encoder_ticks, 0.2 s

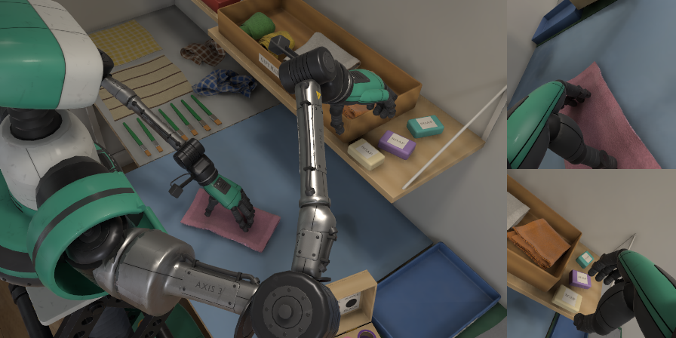R joints 107 64 -74 116 69 -83 51, 499 -222 503, 21 -1 -98, 98 -1 21, 61, tips 15 9 124, 21 85 125, 4 85 125, -13 86 121, -28 88 109. L joints 54 43 -96 106 39 -33 21, 359 21 19, 0 -1 -100, -50 86 -1, 96, tips 19 9 123, 21 -107 124, 4 -108 125, -13 -107 121, -28 -104 103. Torso joints 348. Base. Camera -26 -653 1092, 38 55 -75, 83 -56 1
3260,2772,1202,3363,2837,1106,2632,61,15,9,124,21,85,125,4,85,125,-13,86,121,-28,88,109,2668,2538,953,3257,2494,1673,2287,96,19,9,123,21,-107,124,4,-108,125,-13,-107,121,-28,-104,103,348,0,0,2048

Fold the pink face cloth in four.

3260,2772,1202,3363,2837,1106,2632,62,15,9,124,21,85,125,4,85,126,-13,85,121,-28,88,109,2680,2537,949,3259,2518,1662,2278,96,19,8,123,22,-111,122,4,-105,126,-13,-107,121,-28,-104,103,348,0,0,2048
